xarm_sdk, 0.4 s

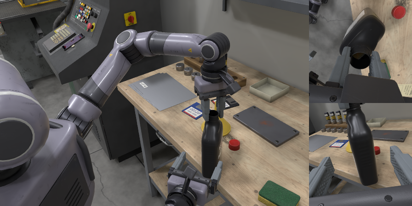R 419 250 142, 19 98 -9, 98 -19 -1, 94. L 440 375 220, -1 -1 -100, 89 46 -1, 34. Camera 492 -291 712, -27 79 -55, 96 26 -10
right.set_servo_cartesian([419.3, 250.5, 142.4, -174.1, -84.9, 73.3])
right.set_gripper_position(850)
left.set_servo_cartesian([440.3, 374.9, 220.0, -179.5, 0.2, 117.3])
left.set_gripper_position(305)

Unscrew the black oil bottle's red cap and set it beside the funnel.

right.set_servo_cartesian([415.3, 233.1, 143.7, -173.8, -84.9, 73.4])
left.set_servo_cartesian([441.3, 374.5, 220.9, -179.5, 0.0, 141.7])
left.set_gripper_position(245)
